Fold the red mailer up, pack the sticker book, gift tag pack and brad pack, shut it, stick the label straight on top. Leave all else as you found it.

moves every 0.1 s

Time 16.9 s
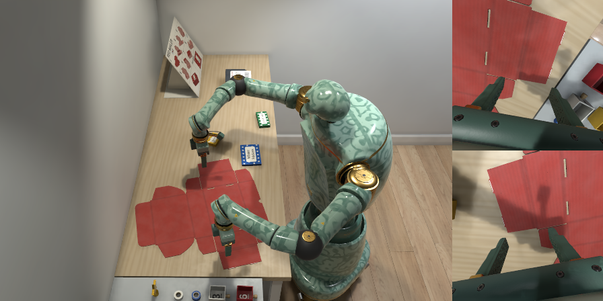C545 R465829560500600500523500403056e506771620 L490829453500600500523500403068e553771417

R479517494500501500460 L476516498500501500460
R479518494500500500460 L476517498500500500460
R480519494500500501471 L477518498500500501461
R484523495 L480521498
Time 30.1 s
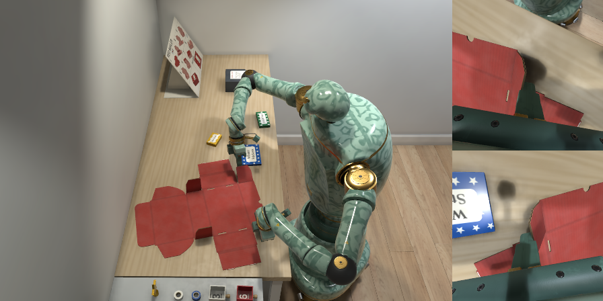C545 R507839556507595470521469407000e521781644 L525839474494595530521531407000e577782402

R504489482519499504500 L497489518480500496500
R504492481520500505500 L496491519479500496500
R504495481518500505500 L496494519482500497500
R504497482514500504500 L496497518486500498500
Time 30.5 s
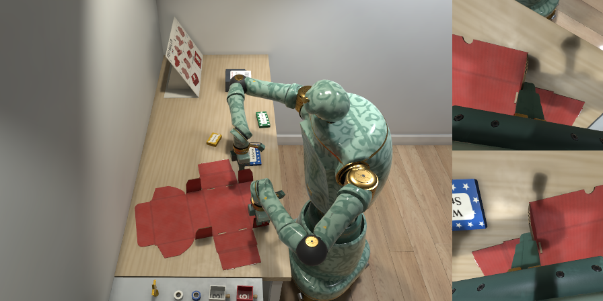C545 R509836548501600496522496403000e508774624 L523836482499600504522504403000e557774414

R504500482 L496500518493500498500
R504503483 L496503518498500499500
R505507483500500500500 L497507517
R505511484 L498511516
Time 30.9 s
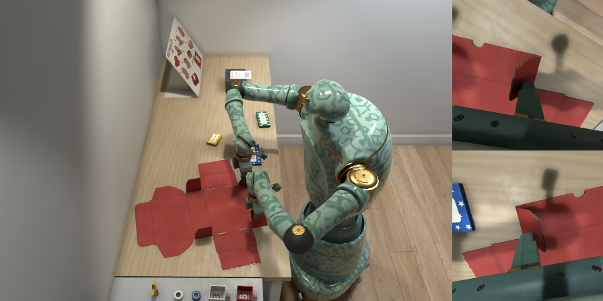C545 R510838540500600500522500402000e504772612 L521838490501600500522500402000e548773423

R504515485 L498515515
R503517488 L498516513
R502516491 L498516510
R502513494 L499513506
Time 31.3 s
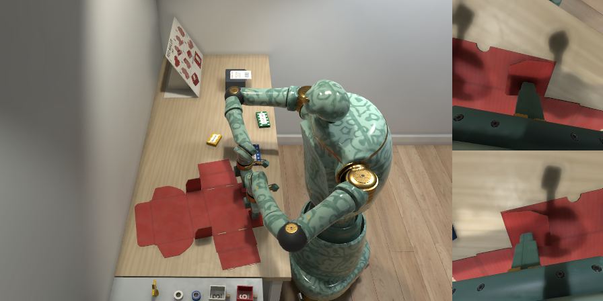C545 R511845536500600500522500402000e502777606 L520845494501600500522500402000e544777428

R501507497 L500507503
R501501500 L501501500
R500492504 L502492496
R498484509 L502484491
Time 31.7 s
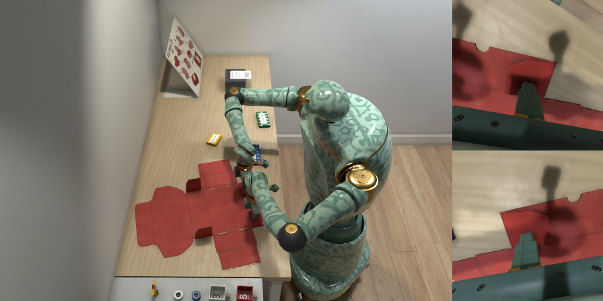C545 R511844536500600500522500402000e502777606 L520844494500600500522500402000e544777427

R497479516 L503479485
R496479521 L505479479
R495484526 L506485474
R495490528 L506490472
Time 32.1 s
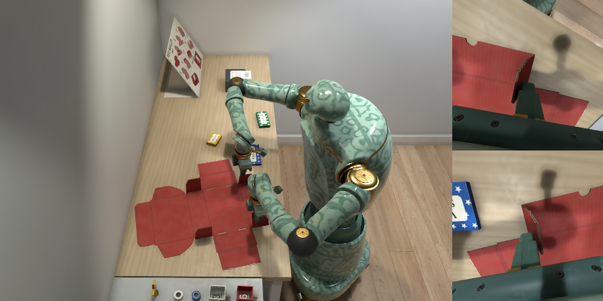C545 R509836546500600499522499402000e505771616 L522836484500600501522500402000e550772420

R496495519 L505495482
L502498493
hold
L500500500
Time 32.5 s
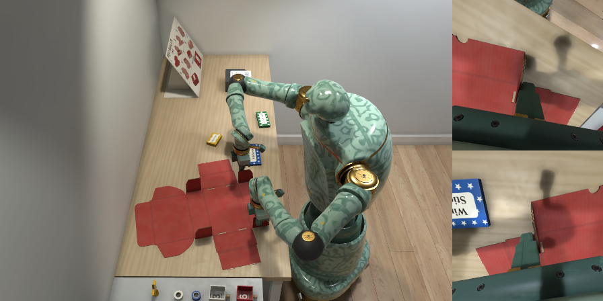C545 R508836549500600500522500402000e506771621 L523836481500600500522500402000e554771416

hold
hold
L501499500
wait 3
R513500504 L482501499501500501500
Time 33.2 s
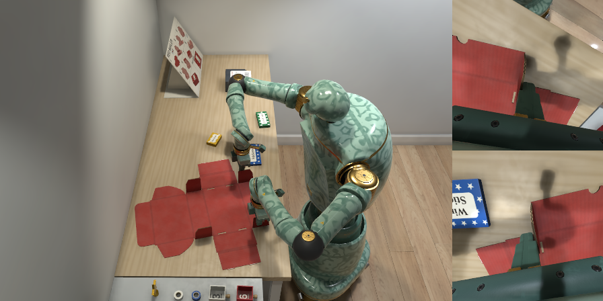C545 R508836549500600500522500402000e506770621 L523835481500600500522500402000e554771416

R527501508 L464502500504501501500
R536501509501501499500 L457502516511501502500
R537502506501501497500 L457502534519500504500
R528503496501500494500 L459503545523500506500
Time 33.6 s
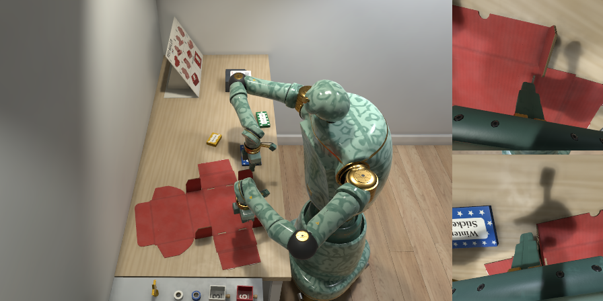C545 R522836552502600500521500402000e507770622 L507836487498599515521515403000e550777421

R516503487502500491500 L463504550524500506500
R503502488502500493500 L469508553523500506500
R496500494 L475512552521499505500
R496499499 L481512546517499505500
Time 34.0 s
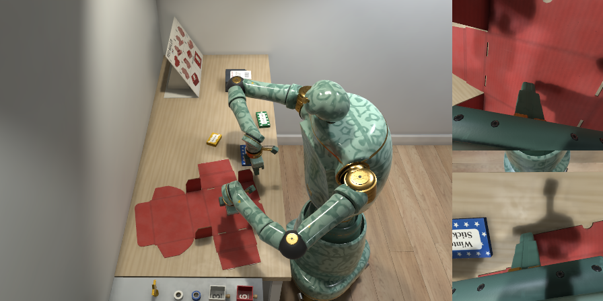C545 R525837548510599503522501402000e505770616 L493840509491589545519546413000e545790430

L487511536513499504500
R500500500 L494511521508500503500
L498511508
L500512501
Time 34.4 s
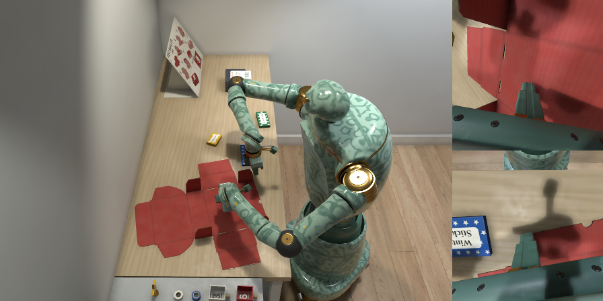C545 R524837548510599503522500402000e505770616 L489845518488582556518557420000e544798435

L501513500
L501512500
L501514500
L501514500
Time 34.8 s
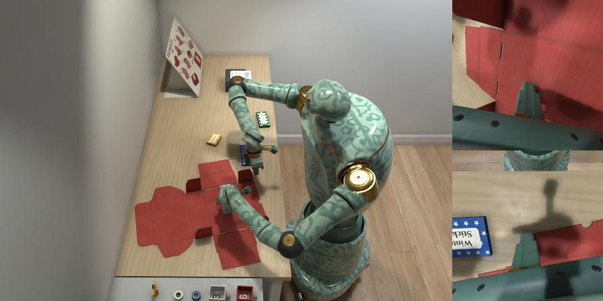C545 R524837548510599503522500402000e505770616 L489847518487581557517558421000e545799435

hold
hold
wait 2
R497500500
hold
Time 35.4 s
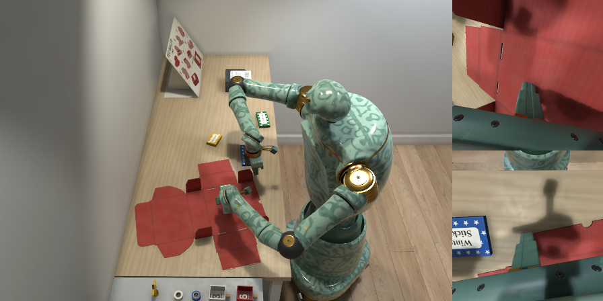C545 R524837548510599503522500402000e505771617 L489847518487581557517559421000e545800435

hold
hold
R496500499
R493499499
R490494498499500501500
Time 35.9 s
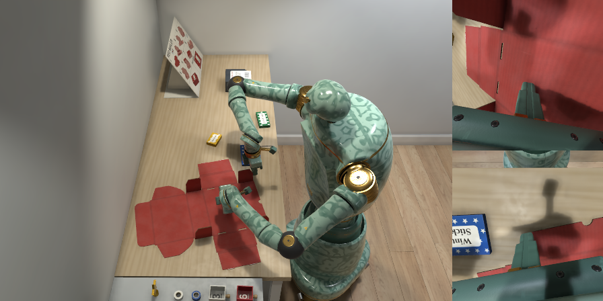C545 R523837548510599503522500402000e505770617 L489847518487581557517559421000e545800435

R487489498499500502500
R481486496499500504500e501493501
R476484495499500505500e500492500
R470487494499501505500e500493499
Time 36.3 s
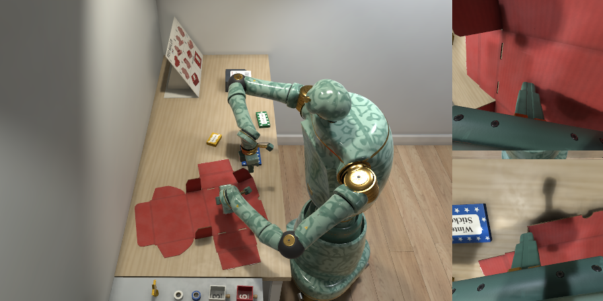C545 R517831546507600501522500402000e505767617 L489847518487581557517559421000e545800435

R467492494499501505500
R465496494499500505500
R466502494
R469507494500500502500
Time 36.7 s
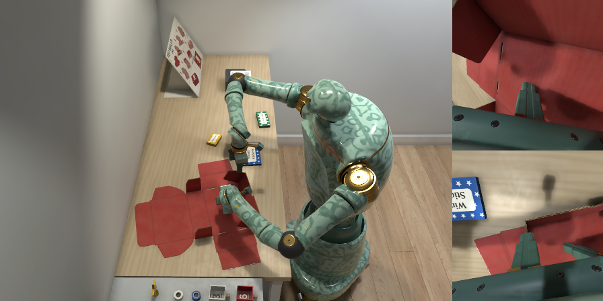C545 R504828544502600500521500402000e505766616 L489847518487581557517559421000e545800435

R475509495
R482509497
R490507499
R506501502
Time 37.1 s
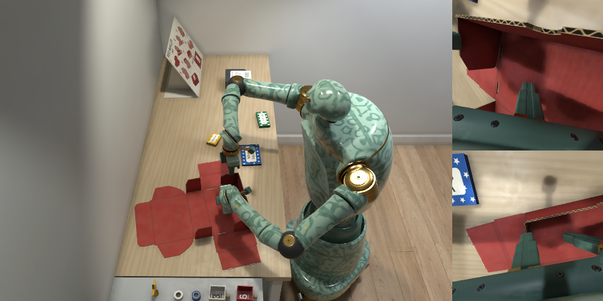C545 R497830542501600500521500402000e504768614 L489847518487581557517559421000e545800435

R519496505
R528496506500500499500
R530500507501500498500
R530506507501500496500
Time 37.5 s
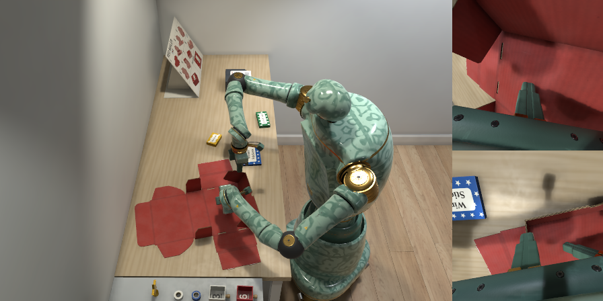C545 R508828544501600500521500402000e505765616 L489847518487581557517559421000e545800435

R527509506501500495500
R517508504
hold
R500501500
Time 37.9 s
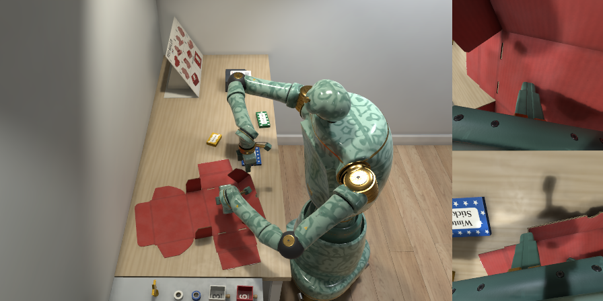C545 R515831546505600501521500402000e505766617 L489847518487581557517559421000e545800435

hold
hold
hold
R499501500
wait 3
R505499501e500502501
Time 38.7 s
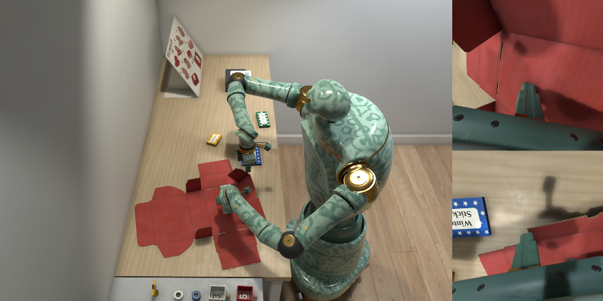C545 R516831546505600501521500402000e505766617 L489847518487581557517559421000e545800435

R509497506
R503497524
R491500539
R473505527500500500500
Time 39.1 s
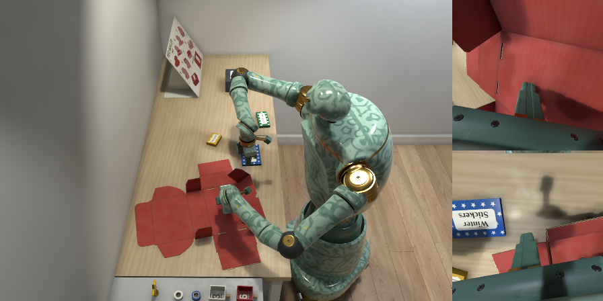C545 R515830557505600501521499402000e509767626 L489847518487581557517559421000e545800435

R457509503500500501500
R445512489500500503500
R439513487500500504500
R437511486499500504500
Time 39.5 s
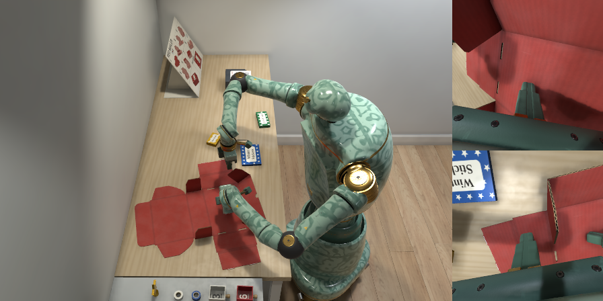C545 R492835553502600500521500402000e508771624 L489847518487581557517559421000e545800435

R435508485499500505500
R435505485499500506500
R435503485499500506500
R435503485498500506500
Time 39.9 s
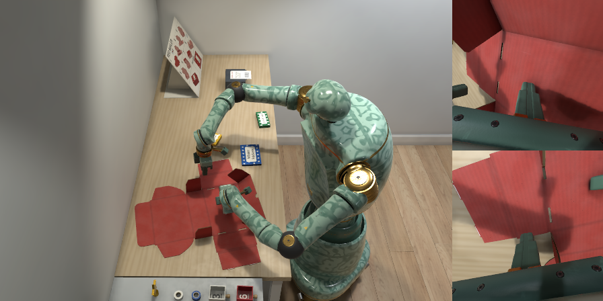C545 R465837547495600499521500402000e503774612 L489847518487581557517559421000e545800435

R435503484498500507500
R438502480499500507500
R446502474499500506500
R470501468
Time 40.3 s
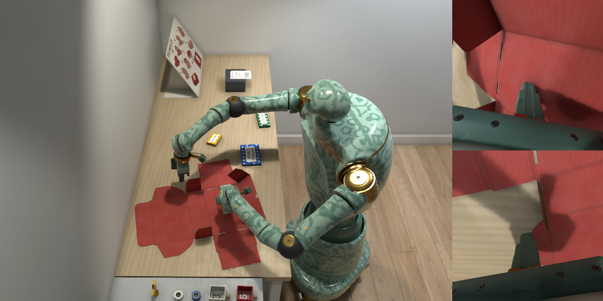C545 R442838538489599497521500402000e501778591 L489847518487581557517559421000e545800435

R494501467
R508501479
R512501493
R508501501
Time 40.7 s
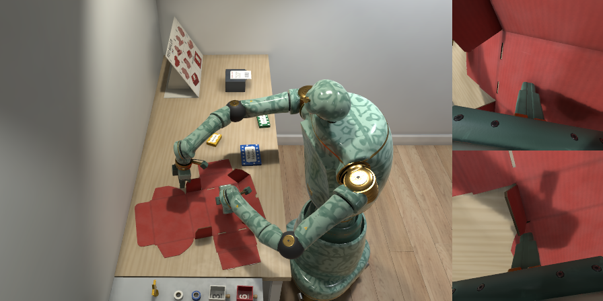C545 R445838531487599497521500402000e502778584 L489847518487581557517559421000e545800435

R503501501
hold
R499501500500500500500
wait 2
R502501501
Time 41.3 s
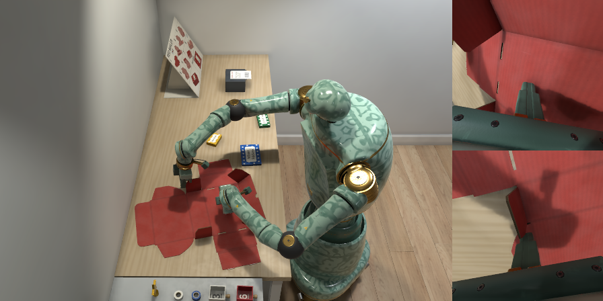C545 R446838531487599497521500402000e502778586 L489847518487581557517559421000e545800435

R505500501
R507495501500500501500
R510491501499500502500
R515488503499500503500
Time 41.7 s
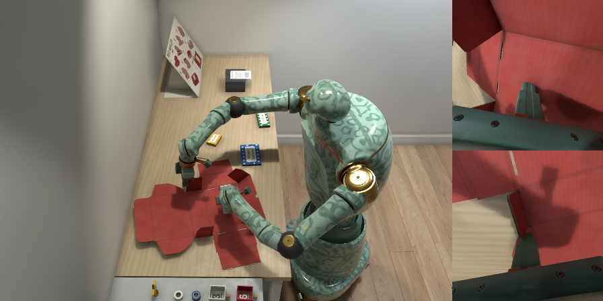C545 R448835531484599497521500402000e501777590 L489847518487581557517559421000e545800435

R521485504499499504500
R527487505499499505500
R531491506499500504500
R532497507499500504500
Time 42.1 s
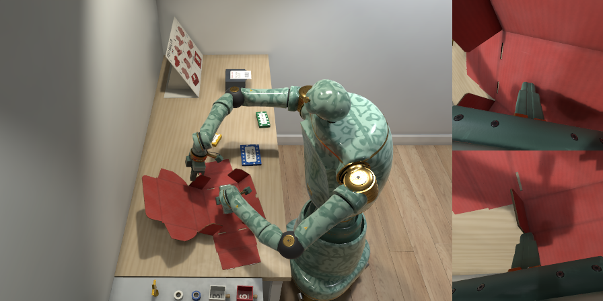C545 R458828533475597494521500402000e502773602 L489847518487581557517559421000e545800435

R532502507499500504500
R530508507499500503500
R526511505500500503500
R519512504500500502500
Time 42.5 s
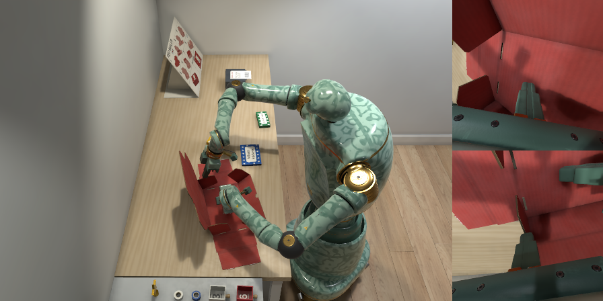C545 R470828536467594493521500402000e503772610 L489847518487581557517559421000e545800435

R512511503500500501500
R506511502
R503511501
R500510500
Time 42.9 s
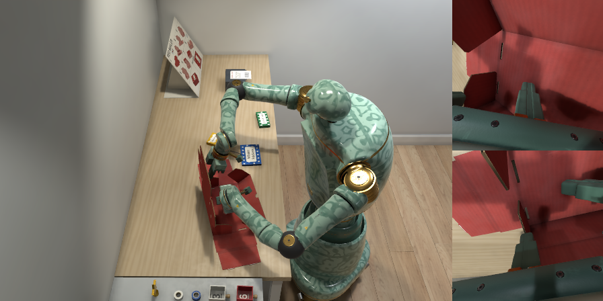C545 R474830537466594492521500402000e504773612 L489847518487581557517559421000e545800435

hold
hold
L501503498
L503491495498500498536
L508477487493499499500
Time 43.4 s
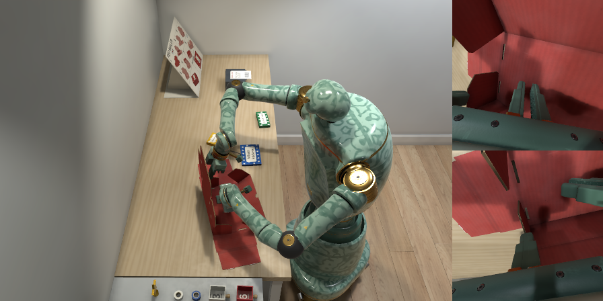C545 R474831537466594492521500402000e504772612 L490844517488582555518557420027e545798434

L514466477488498501500
L519461470484497503500
L521461463480497503500
L523465456476497503500
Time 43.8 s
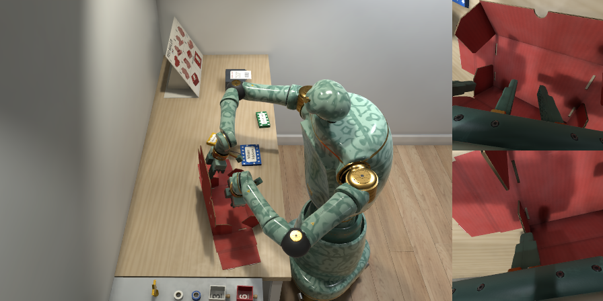C545 R474831537466594493521500402000e504772612 L498828504481593533519536409036e546782426

L525473451474497504500
L525488449473497508500
L522505453474497512500
L515528468480497518500
